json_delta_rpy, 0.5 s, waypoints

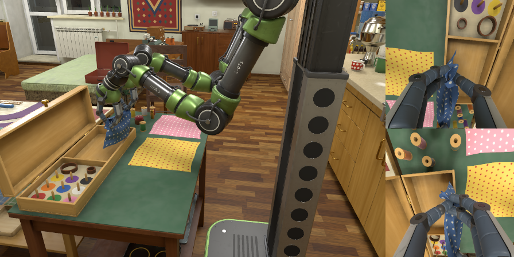R 606 -95 933, 6 0 -100, -100 2 -6, 0, tips 0 -3 145, 12 7 147, -12 0 143. L 608 83 932, 6 0 -100, 100 -2 6, 0, tips 0 7 146, 12 -8 147, -12 -7 147. Base. Camera 178 1027 1371, 11 -90 -42, -99 -13 1

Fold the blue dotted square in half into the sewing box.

{"right": {"position": {"x": -29.3, "y": 1.7, "z": 0.3}, "rotation": {"roll": -0.4, "pitch": -0.4, "yaw": 0.0}, "thumb": {"thumb_x": 0.0, "thumb_y": 28.9, "thumb_z": -19.9}, "index": {"index_x": 0.0, "index_y": -26.1, "index_z": -14.3}, "middle": {"middle_x": 0.0, "middle_y": -15.7, "middle_z": -9.1}}, "left": {"position": {"x": -28.9, "y": 2.5, "z": 0.4}, "rotation": {"roll": 0.0, "pitch": -0.5, "yaw": 0.0}, "thumb": {"thumb_x": 0.0, "thumb_y": -32.8, "thumb_z": -21.9}, "index": {"index_x": 0.0, "index_y": 26.2, "index_z": -14.8}, "middle": {"middle_x": 0.0, "middle_y": 25.5, "middle_z": -14.5}}, "base": {"forward": 0.1, "left": 0.0, "turn_left": 0.0}}
